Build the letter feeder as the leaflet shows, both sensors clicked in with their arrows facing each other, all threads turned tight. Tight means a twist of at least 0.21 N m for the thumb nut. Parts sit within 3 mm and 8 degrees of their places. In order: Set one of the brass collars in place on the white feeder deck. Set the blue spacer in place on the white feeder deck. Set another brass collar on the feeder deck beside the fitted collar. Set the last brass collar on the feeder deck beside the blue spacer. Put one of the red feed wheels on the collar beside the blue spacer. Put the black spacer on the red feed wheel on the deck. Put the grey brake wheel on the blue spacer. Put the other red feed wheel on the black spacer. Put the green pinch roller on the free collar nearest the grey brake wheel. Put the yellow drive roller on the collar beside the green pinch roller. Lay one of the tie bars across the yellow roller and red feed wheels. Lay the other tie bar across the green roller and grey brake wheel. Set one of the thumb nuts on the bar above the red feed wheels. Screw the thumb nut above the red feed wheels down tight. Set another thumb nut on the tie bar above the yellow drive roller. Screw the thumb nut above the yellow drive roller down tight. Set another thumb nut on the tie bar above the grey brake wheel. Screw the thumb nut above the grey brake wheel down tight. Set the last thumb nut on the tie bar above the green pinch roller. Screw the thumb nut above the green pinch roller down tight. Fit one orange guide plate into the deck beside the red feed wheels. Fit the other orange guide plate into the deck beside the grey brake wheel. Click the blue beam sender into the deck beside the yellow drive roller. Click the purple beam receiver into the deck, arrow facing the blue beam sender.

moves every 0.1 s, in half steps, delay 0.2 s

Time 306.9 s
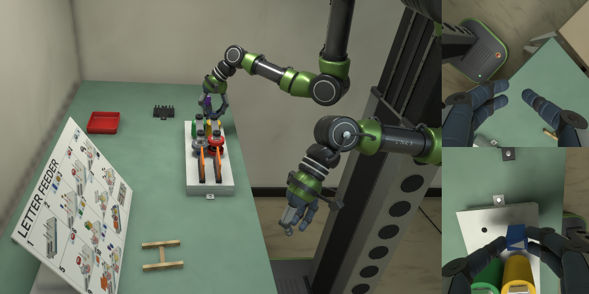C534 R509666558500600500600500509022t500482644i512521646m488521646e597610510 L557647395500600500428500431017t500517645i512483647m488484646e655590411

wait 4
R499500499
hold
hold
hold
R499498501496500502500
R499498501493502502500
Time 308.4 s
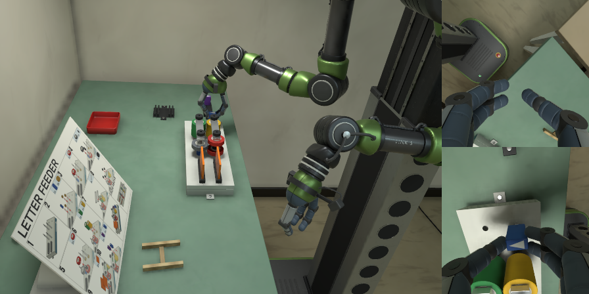C534 R508667558499600494600502508022t500482644i512521646m488521646e595610511 L557647395500600500428500431017t500517645i512483647m488484646e655590411

R500502500
R500506500
R500512500
R500514500
R501514499
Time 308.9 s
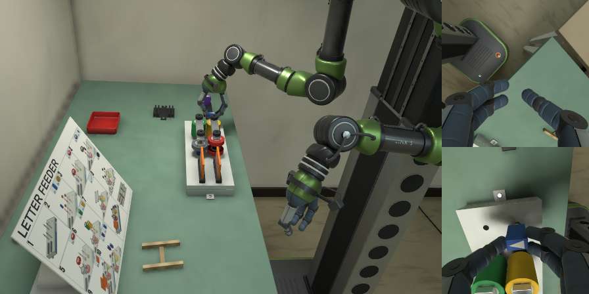C534 R508667558499600490600502507022t500482644i512521646m488521646e594610512 L557647395500600500428500431017t500517645i512483647m488484646e655590411

R501510499
hold
hold
hold
hold
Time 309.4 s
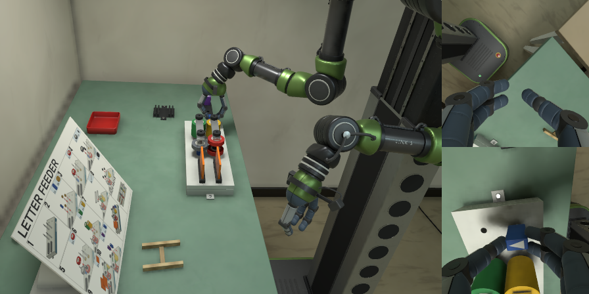C534 R508670558499600490600502507022t500482644i512521646m488521646e594610512 L557647395500600500428500431017t500517645i512483647m488484646e655590411

R500508500
R500516500
R500522500t500521491i500480492m500478491
R500522500
R500522500
hold
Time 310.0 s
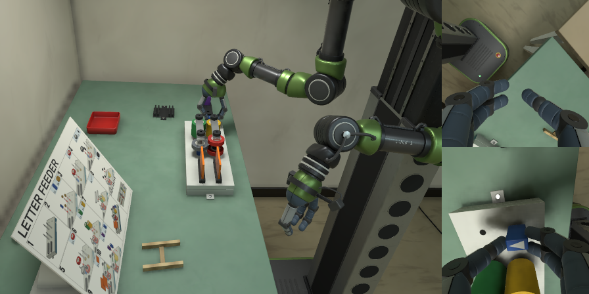C534 R508671558498600490600502507022t500482644i512520645m488521646e594610512 L557647395500600500428500431017t500517645i512483647m488484646e655589411

Rt500524489i500482494m500480494
hold
hold
R500510500
R500502500
